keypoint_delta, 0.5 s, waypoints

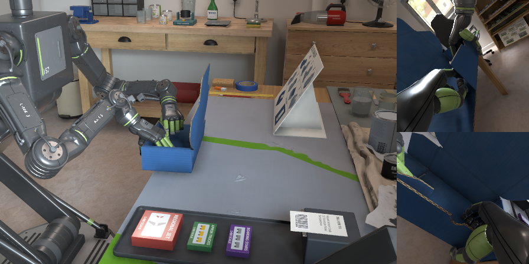R -133 591 1215, 9 100 -1, 99 -9 -15, 61, tips 16 10 124, 21 88 125, 4 85 124, -12 80 121, -28 82 110. L -103 608 1383, 7 93 -37, -17 38 91, 0, tips 33 -78 94, 28 -110 121, 6 -40 64, -10 -37 59, -22 -37 55. Base. Camera 1324, 0 38 92, 100 0 0

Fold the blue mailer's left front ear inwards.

R500509499497499499488504500t500499500i500497500m500499501r500500500l500500500 L488502494498501504500497495t500500500i500499500m500500500r500500500l500500500 B500500500
